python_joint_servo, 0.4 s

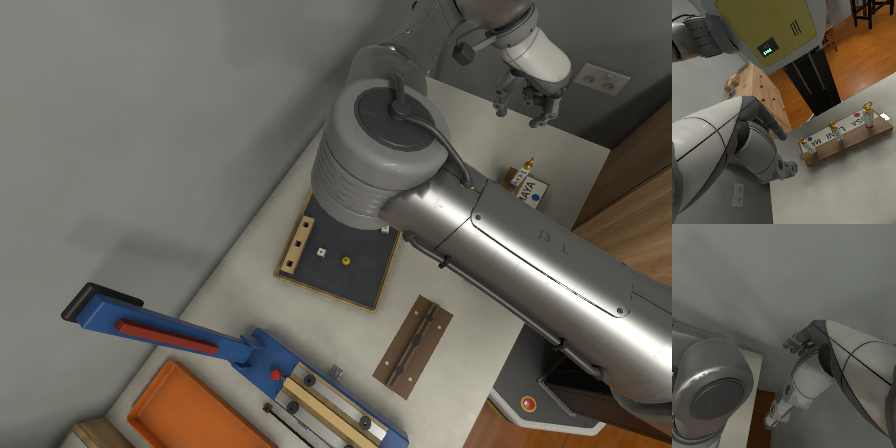R joints 108 49 -65 87 -100 92 -118, 624 -41 461, 0 0 -100, 100 0 0, 104, tips 9 -10 133, 25 112 135, 7 113 135, -11 113 131. L joints 99 42 -97 91 -36 77 76, 467 9 242, -2 0 -100, 93 38 -2, 23, tips 14 -23 134, 16 -79 135, 7 -47 80, -11 -44 71. Torso joints 708. Camera 331 442 778, 34 -12 -93, -63 -77 -13
right.servo_j([1.878, 0.849, -1.128, 1.527, -1.746, 1.609, -2.065])
right.gripper.move(0.104)
right.move_thumb(0.009, -0.010, 0.133)
right.move_index(0.025, 0.112, 0.135)
right.move_middle(0.007, 0.113, 0.135)
right.move_ring(-0.011, 0.113, 0.131)
left.servo_j([1.726, 0.725, -1.694, 1.591, -0.623, 1.346, 1.321])
left.gripper.move(0.023)
left.move_thumb(0.014, -0.023, 0.134)
left.move_index(0.016, -0.079, 0.135)
left.move_middle(0.007, -0.047, 0.080)
left.move_ring(-0.011, -0.044, 0.071)
torso.move(0.708)

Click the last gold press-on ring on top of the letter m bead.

finish()
